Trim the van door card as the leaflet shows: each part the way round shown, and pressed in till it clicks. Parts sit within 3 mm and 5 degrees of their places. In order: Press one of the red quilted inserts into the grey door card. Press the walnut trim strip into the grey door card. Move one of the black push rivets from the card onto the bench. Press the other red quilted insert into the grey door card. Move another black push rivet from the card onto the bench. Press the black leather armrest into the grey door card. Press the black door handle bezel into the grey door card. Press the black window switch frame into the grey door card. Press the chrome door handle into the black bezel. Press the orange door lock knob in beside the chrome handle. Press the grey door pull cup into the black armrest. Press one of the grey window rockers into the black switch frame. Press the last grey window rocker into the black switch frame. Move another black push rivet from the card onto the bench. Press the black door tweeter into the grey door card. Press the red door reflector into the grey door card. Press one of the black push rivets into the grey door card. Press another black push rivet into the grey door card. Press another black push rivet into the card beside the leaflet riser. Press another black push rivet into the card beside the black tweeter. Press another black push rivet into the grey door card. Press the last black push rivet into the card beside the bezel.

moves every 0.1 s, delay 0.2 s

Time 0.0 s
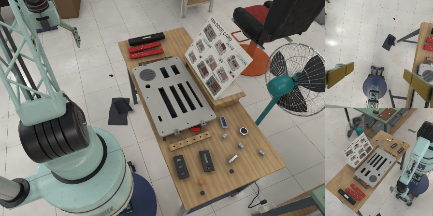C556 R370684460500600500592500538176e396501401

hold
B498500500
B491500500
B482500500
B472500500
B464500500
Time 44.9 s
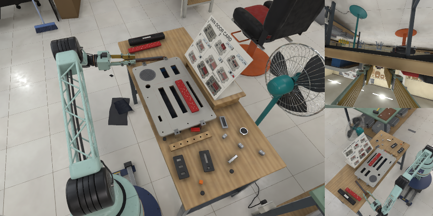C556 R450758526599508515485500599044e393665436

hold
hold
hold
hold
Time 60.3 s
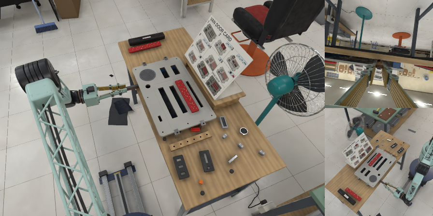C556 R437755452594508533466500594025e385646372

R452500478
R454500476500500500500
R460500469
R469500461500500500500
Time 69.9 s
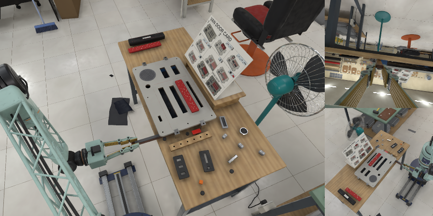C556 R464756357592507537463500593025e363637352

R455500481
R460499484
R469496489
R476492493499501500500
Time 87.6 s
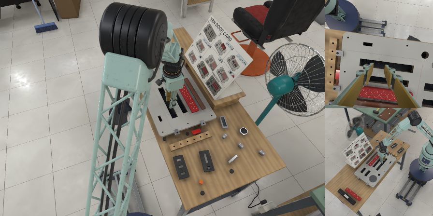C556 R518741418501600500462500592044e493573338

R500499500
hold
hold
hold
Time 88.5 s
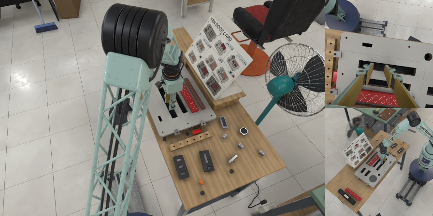C556 R518743418500600500462500593044e494574340

R500505500
R500505500
R500505499
R500505500
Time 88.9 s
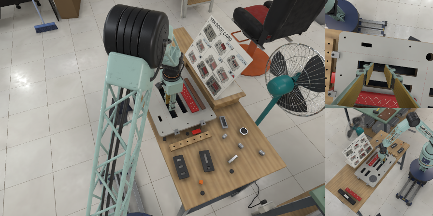C556 R518746418500600500463500593044e494575341

R500505500
R500505500
R500505500
R500505500
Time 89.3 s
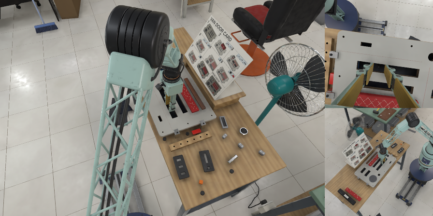C556 R518748418500600500463500593044e495576342

R500505500
R500505500
R500505500
R500505500
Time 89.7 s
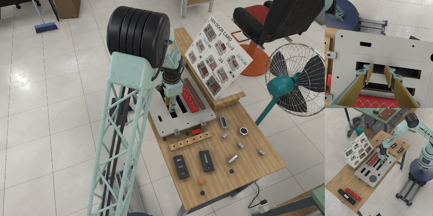C556 R518750418500600500463500593044e495577343

R500505500
R500505499
R500505499
R500506500
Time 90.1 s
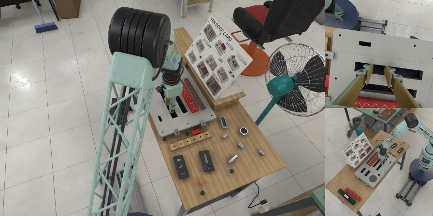C556 R518752418500600500463500593044e495578344

R500506500
R500504500
hold
hold
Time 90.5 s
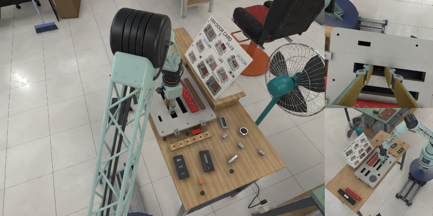C556 R518755418500600500463500593044e496579346

R499500500500500500464
hold
R500500500
hold
hold
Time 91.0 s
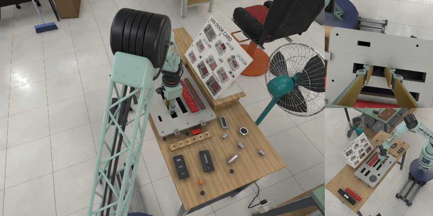C556 R517755418500600500463500593040e496579346

hold
hold
hold
R500499500
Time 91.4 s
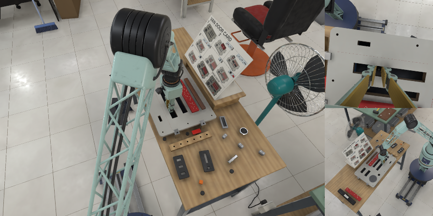C556 R518755418500600500463500593018e496579346

R500497500
R500495500
R500494500
R500495500
R500495500
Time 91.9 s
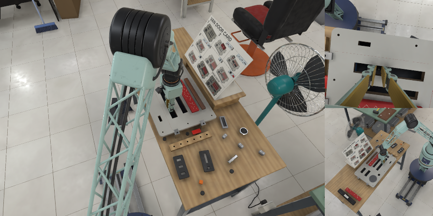C556 R518753418500600500463500593018e495578345

R500495500
R500495500
R500495500
R500495500
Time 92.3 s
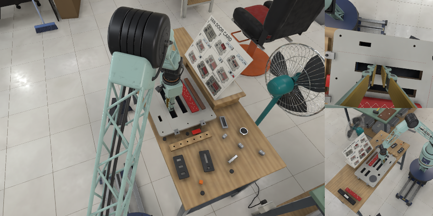C556 R518751418500600500463500593018e495577343

R500494500
R500494500
R500495500
R500495500
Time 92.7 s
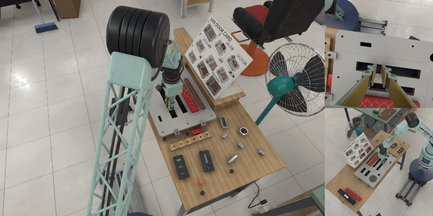C556 R518748418500600500463500593018e495576342

R500495500
R500495500
R500496500
R500495500
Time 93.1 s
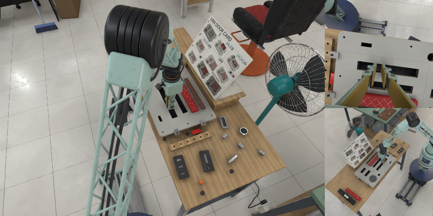C556 R518746418500600500463500593018e494575341

R500494500
R500494500
R500495501
R500495501
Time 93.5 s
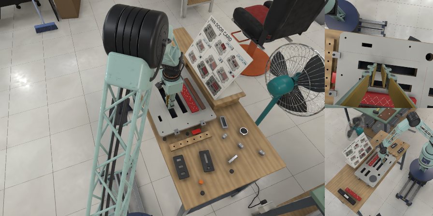C556 R518744417500600500463500593018e494574340

R500496500
hold
hold
hold
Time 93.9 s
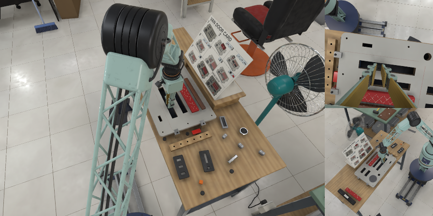C556 R518742418500600500463500593018e494573339

R498488506
R495478513
R489480523
R485493531
R486503527
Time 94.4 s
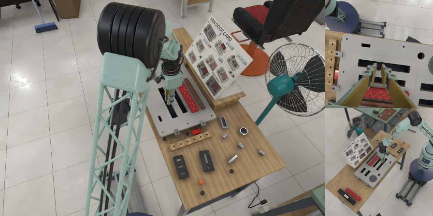C556 R515735423500600500463500593018e491572338

R492508517
R496507508
hold
hold
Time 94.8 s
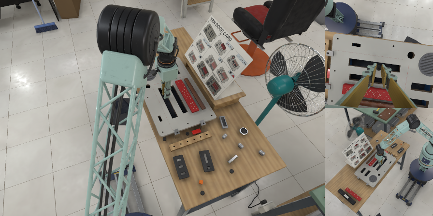C556 R511737431500600499463501593018e489577344

hold
B501500500
B506500500
B513500500
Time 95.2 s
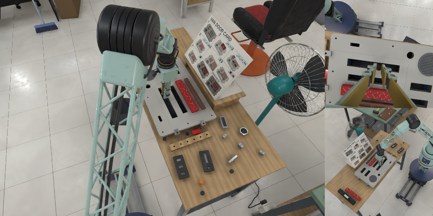C556 R511737431500600500463500593018e489576344

B523500500
B532500500
B540500500
B547500500
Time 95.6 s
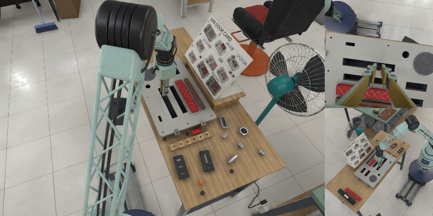C556 R508737440500600500463499593018e486576352

B553500500
B558500500
B562500500
B564500500
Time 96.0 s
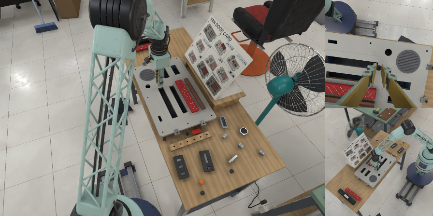C556 R499737461500600500463500593018e477576373

B565500499
B564500499
B562500500
B558500500
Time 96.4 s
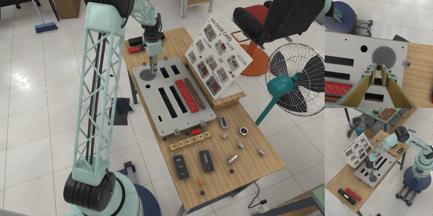C556 R489737487500600500463500593018e467576400

B553500500
B547500500
B541500500
B533500500
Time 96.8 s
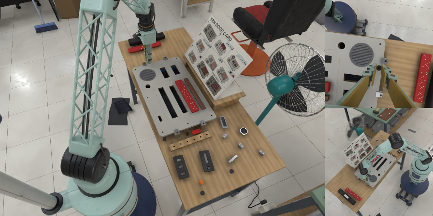C556 R480737509500600500463500593018e458576422

B525500500
B515500500
B506500500
hold
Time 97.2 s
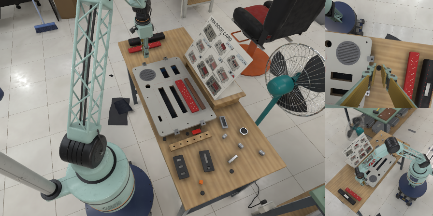C556 R476737520500600499463501593018e454576433

hold
R495501510
R489503521
R486514527
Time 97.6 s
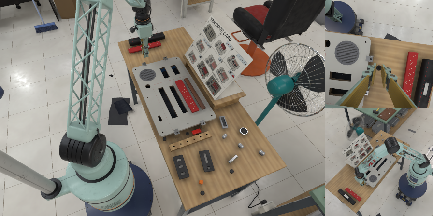C556 R475737521499600500463499593018e454577433

R487525527
R491532520
R495531510
R498525503
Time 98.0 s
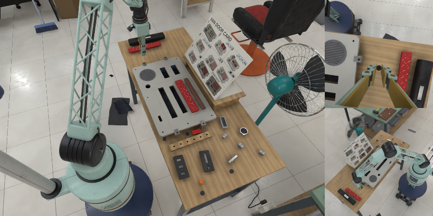C556 R470746532500600498463502593018e451587444

R500518500
R500509499
hold
R500499500
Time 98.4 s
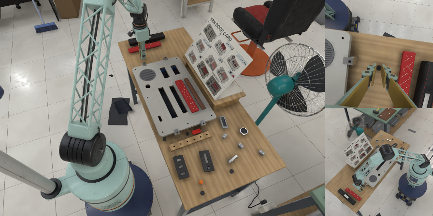C556 R469754533500600500463500593018e452590447

hold
hold
R500502500
R500504500
R500505500
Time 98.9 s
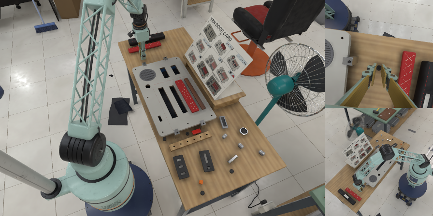C556 R469754533500600500463500593018e452590447

R500504500
hold
hold
R500500500
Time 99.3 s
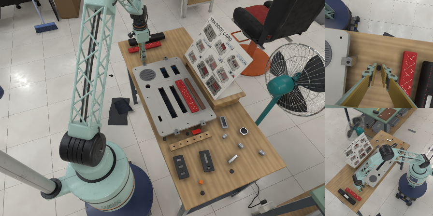C556 R469756533500600500463500593018e452591448

hold
hold
hold
R500500500500500500521
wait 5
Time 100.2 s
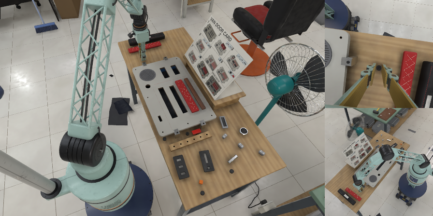C556 R469756533500600500463500593039e452591448

R500495500
R500483501
R500470505500500500521
R501461515
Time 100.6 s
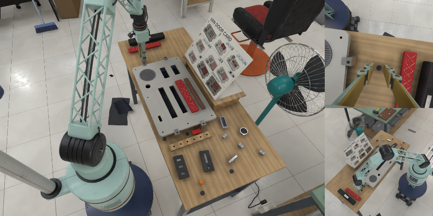C556 R469754533500600500463500593039e452589446

R502463529
R503474543
R504490550
R504502549
